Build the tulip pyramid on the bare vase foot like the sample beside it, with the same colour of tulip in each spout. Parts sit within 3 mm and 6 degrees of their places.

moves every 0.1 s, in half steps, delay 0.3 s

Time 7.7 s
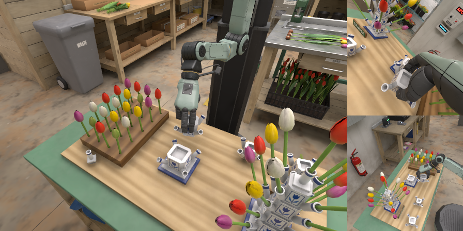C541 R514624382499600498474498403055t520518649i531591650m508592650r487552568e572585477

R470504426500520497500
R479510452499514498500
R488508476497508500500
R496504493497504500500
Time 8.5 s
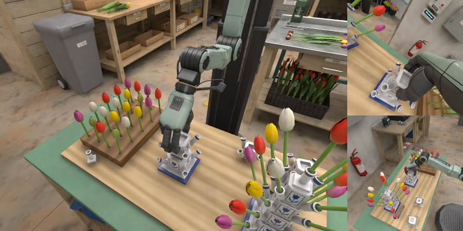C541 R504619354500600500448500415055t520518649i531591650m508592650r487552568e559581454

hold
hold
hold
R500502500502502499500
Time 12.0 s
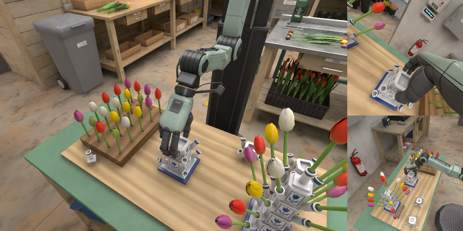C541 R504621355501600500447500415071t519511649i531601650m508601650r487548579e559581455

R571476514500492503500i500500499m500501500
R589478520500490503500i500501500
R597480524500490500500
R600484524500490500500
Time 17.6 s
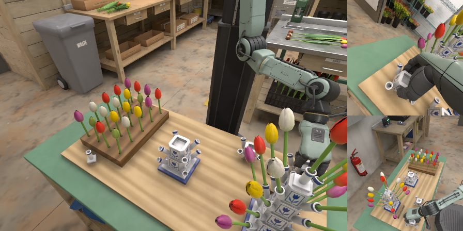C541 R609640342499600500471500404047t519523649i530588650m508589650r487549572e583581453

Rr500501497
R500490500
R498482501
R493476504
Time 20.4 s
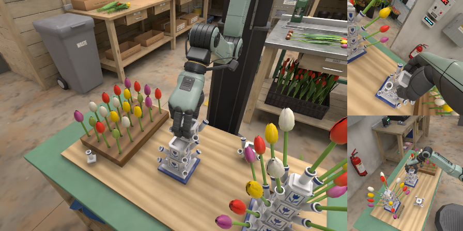C541 R509604356501600500451500413047t519523649i530588650m508589650r487551568e560581454

hold
hold
hold
R500500500
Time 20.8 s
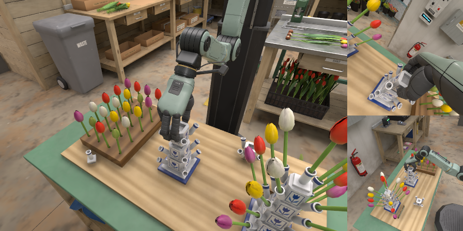C541 R504605354501600500448500415047t519523649i530588650m508589650r487551568e556580451

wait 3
R501502502501500502500
R503508503
R501512502501500502500
R500512500
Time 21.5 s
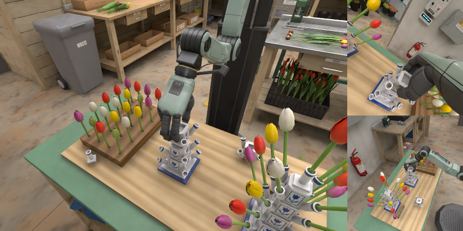C541 R504606354500600500448500415047t519523649i530588650m508589650r487551568e557580451

R500512500
R498512501
R498510501
R501508502
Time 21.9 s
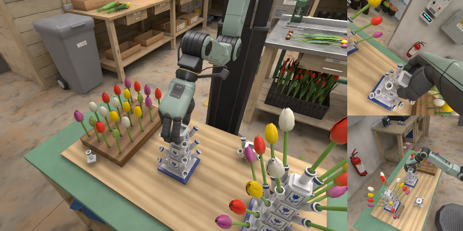C541 R504608355499600501448500415047t519523649i530588650m508589650r487551568e557580452

R501506502
hold
R500500500
hold
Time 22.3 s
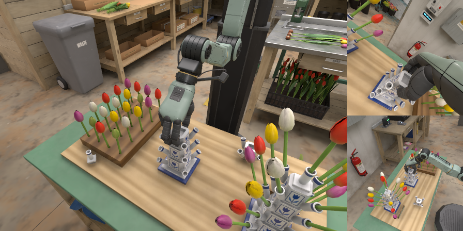C541 R504611355499600501448500415047t519523649i530588650m508589650r487551568e558580453

Rt500514497i500493499m500493498r500501500
Rt500505500i500498500m500498500
Rt500499500i500501500m500501500r500499500
Rr500499500
R500502500i500501500m500501500
Rt501500500i500501500m500501500
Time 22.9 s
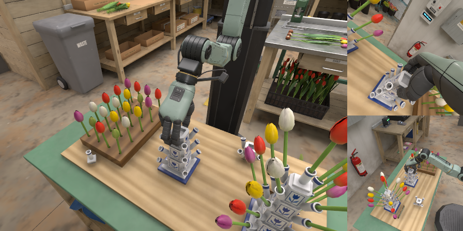C541 R504611355499600501448500415049t519521649i531589650m508589650r487551568e558580453

Rt500498500i500503500m500503500
Rt500493500i500507500m500507500r500499503
Rt500493500i500507500m500507500r500499506
Rt500496500r500500508
Rr500499507
Rr500499506
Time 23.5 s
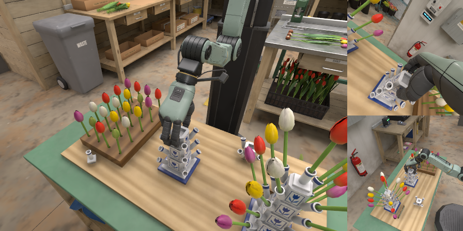C541 R504611355499600501448500415056t519518649i531593650m508593650r487550568e558580453

R500498500
R500490500
R500478500r500500501
R500470500
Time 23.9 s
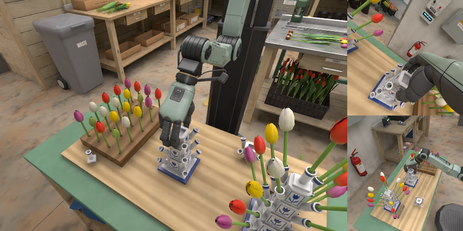C541 R504611355499600501448500415065t519514649i531598650m508598650r487549577e558580453

R502464499t500502500i500498500m500498500
R510470500501498502500t500503500i500499500
R524478501500498503500t501509499i500496500m500496499r500500498
R546484506501500504500t500501500i500499500m500499500r500500501
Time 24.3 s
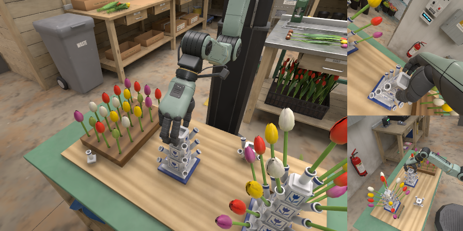C541 R504607355499600501448500415065t519514649i531598650m508598650r487548579e557580452

R569484511499500506500r500500501
R585488515498498504500
R596494519498498504500
R597504524498496501500
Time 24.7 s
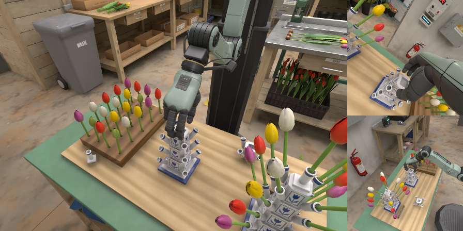C541 R509602355497600501449499414056t520520648i531595650m508595649r487548579e559580452

R597514526499494498500
R594526526499494496500
R590536524498492494500
R586546520496492493500
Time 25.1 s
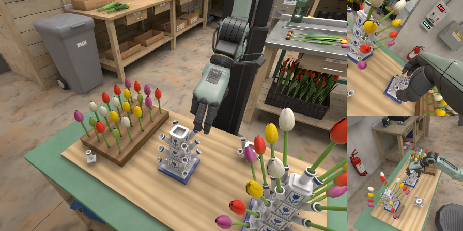C541 R529600359493600499450496413060t519517649i531595650m508596650r487549580e568583461

R584552514498492491500
R579560505502492493500
R573566497503494495500
R561562489
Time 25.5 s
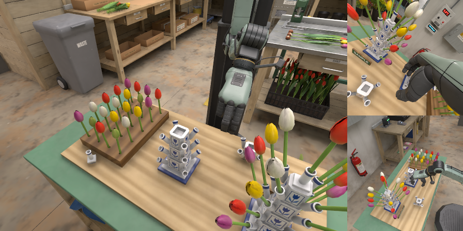C541 R550608365496600497455495411060t519517649i531596650m508596650r487549580e572585474

R547550485503498497500
R530534486
R516522492502498499500
R505510496
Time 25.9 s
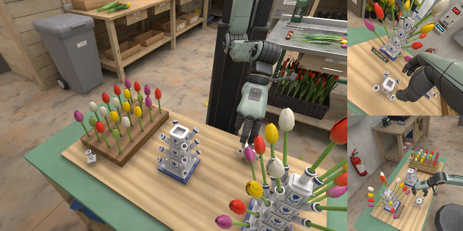C541 R566621365500600498458498409060t519517649i531596650m508596650r487549580e573585479

R502502499500500500500
R500500500
hold
hold
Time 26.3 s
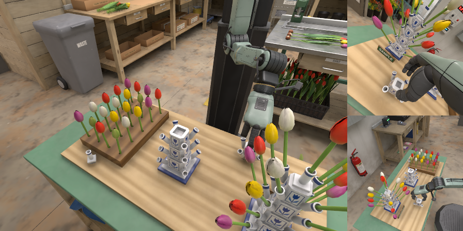C541 R570627363500600500459500409060t519517649i531596650m508596650r487549580e573585477

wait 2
R500508500
R500520500t500502500i500498500m500498500
R500532500t500501500i500499500m500499500
R500538500t500506499i500497499m500497499r500500499
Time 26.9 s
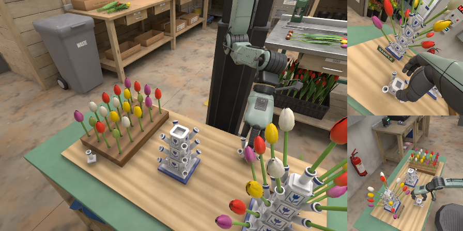C541 R570627363500600500459500409060t519517649i531596650m508596650r487549580e573585477

R500538500t500501500i500499500m500499500r500500499
R500532500t500502500i500499500m500499500
R501524502t501508499i500496500m500496499r500500498
R501518502t500501500i500499500m500499500r500500501
